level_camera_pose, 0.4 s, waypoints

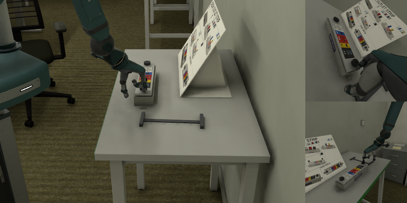R -73 618 1197, 1 100 0, 83 -1 55, 34, tips 15 15 124, 12 84 125, 6 43 74. Base. Camera 1536, -1 48 88, 100 2 0
R482654549501600500583499555034t500500500i500500500m500500500 B500500500

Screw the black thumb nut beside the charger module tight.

R481655558500600500580500560029i504491501 B500500501
